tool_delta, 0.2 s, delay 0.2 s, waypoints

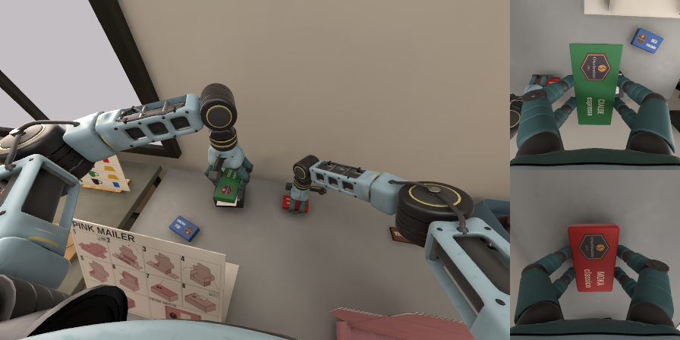R 168 647 382, 0 100 0, -20 0 -98, 53, tips 19 -36 131, 19 34 131, -19 34 131, -19 -35 131. L -68 396 309, 1 100 0, -98 1 19, 50, tips 19 34 131, 19 -33 131, -19 -33 131, -19 33 131. Base. Camera 1482, 0 75 66, 100 0 0

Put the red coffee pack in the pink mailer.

R549498431500500539485t500508499i500487498m500487498r500513498 L501499500500500501485t500492499i500513497m500514497r500487498 B500500500
